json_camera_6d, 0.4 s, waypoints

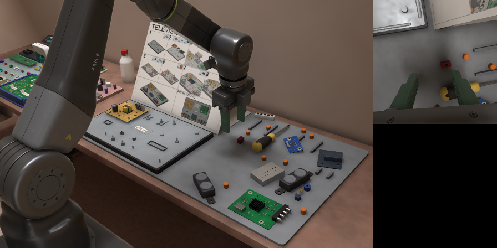R 125 -5 1117, 8 77 63, 71 -49 50, 49. Base. Camera 1355, -7 -86 -50
{"arm": {"position": [0.125, -0.005, 1.117], "rotation": [-0.695, -0.413, 0.589, 0.715, -0.488, 0.501], "gripper": 0.049}, "base": [0.000, 0.000, 0.000]}

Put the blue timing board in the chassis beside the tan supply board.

{"arm": {"position": [0.238, 0.009, 1.101], "rotation": [-0.248, -0.586, 0.771, 0.949, -0.307, 0.073], "gripper": 0.049}, "base": [0.000, 0.000, 0.000]}
